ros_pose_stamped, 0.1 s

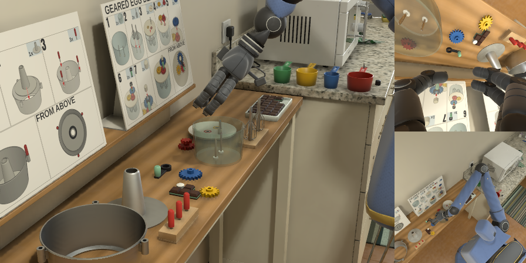R 570 212 178, 49 41 -77, -46 87 18, 47, tips 0 -36 159, 15 34 160, -15 34 160. Base. Camera -72 1385 638, 45 -81 -36, -87 -48 0
pose: {position: {x: 0.5701, y: 0.2120, z: 0.1779}, orientation: {x: -0.196, y: 0.920, z: 0.160, w: 0.300}}
gripper: {position: 0.0475}
thumb: {thumb_x: 0.0000, thumb_y: -0.0361, thumb_z: 0.1590}
index: {index_x: 0.0152, index_y: 0.0338, index_z: 0.1605}
middle: {middle_x: -0.0152, middle_y: 0.0339, middle_z: 0.1605}
base: {forward: 0.0000, left: 0.0000, turn_left: 0.000}

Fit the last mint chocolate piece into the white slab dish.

pose: {position: {x: 0.5543, y: 0.2681, z: 0.1456}, orientation: {x: -0.131, y: 0.943, z: 0.185, w: 0.245}}
gripper: {position: 0.0477}
thumb: {thumb_x: 0.0000, thumb_y: -0.0363, thumb_z: 0.1591}
index: {index_x: 0.0152, index_y: 0.0339, index_z: 0.1604}
middle: {middle_x: -0.0152, middle_y: 0.0340, middle_z: 0.1604}
